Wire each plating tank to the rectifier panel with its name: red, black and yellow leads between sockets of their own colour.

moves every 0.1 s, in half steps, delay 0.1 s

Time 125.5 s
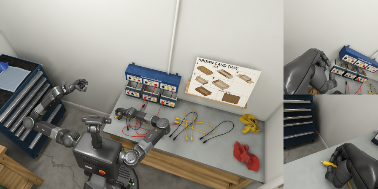C554 R436902477455587481459498591001t518534606i519557608m506543570r490540562l479540556e531840422 L390810490591542502503500400010t517471607i518435608m506457574r490460566l479461560e293835428

R493474474t500507497i500493497m500500497r500500497l500501498
R488482457t500504498i500495498m500500497l500501498
R482494441497500500500i500496498m500500497r500501498l500501498e506488495
R482498435m500501498l500501499
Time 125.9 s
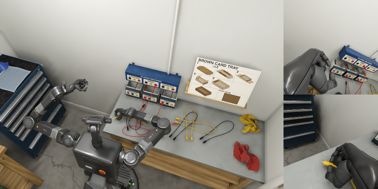C554 R434899472455587480459500591001t518534606i519557608m506543566r491540559l479540553e532838421 L390810490591542502503500400010t517471607i518435608m506457574r490460566l479461560e293835428

R482498438497498500500r499502500
R483500440m500501500r499502500
R487508453497500500500
R492516473
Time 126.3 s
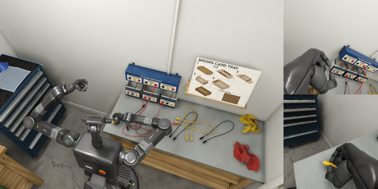C554 R431899461455587478458502591002t518534606i519557608m506544564r490542558l478541552e534838419 L390809490591542502503500400010t517471607i518435608m506457574r490460566l479461560e294836428

R498516489
R499508496
R500502497
hold
